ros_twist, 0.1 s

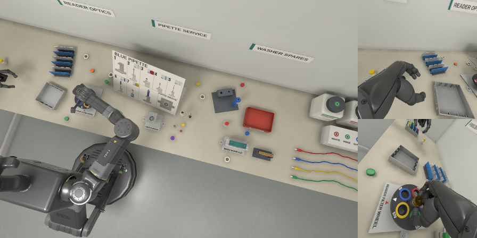R 488 53 66, 0 -1 -100, 35 94 -1, 20, tips 17 22 106, 17 71 108, 7 43 74, -10 40 66, -22 39 59. L 458 441 142, 14 -66 -74, -98 -20 0, 46, tips 15 -16 124, 23 -77 125, 6 -77 125, -10 -40 66, -21 -39 59. Base. Camera 274 -586 1357, 18 4 -98, 26 -97 0

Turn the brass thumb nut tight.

right_twist: {linear: {x: -0.004, y: 0.015, z: 0.009}, angular: {x: 0.05, y: -0.07, z: 1.31}}
right_gripper: {position: 0.020}
right_thumb: {thumb_x: 0.000, thumb_y: 0.000, thumb_z: 0.000}
right_index: {index_x: 0.000, index_y: 0.000, index_z: 0.000}
right_middle: {middle_x: 0.000, middle_y: 0.000, middle_z: 0.000}
right_ring: {ring_x: 0.000, ring_y: 0.000, ring_z: 0.000}
right_little: {little_x: 0.000, little_y: 0.000, little_z: 0.000}
left_twist: {linear: {x: 0.000, y: 0.000, z: 0.000}, angular: {x: 0.00, y: 0.00, z: 0.00}}
left_gripper: {position: 0.046}
left_thumb: {thumb_x: 0.000, thumb_y: 0.000, thumb_z: 0.000}
left_index: {index_x: 0.000, index_y: 0.000, index_z: 0.000}
left_middle: {middle_x: 0.000, middle_y: 0.000, middle_z: 0.000}
left_ring: {ring_x: 0.000, ring_y: 0.000, ring_z: 0.000}
left_little: {little_x: 0.000, little_y: 0.000, little_z: 0.000}
cmd_vel: {linear: {x: 0.000, y: 0.000}, angular: {z: 0.00}}
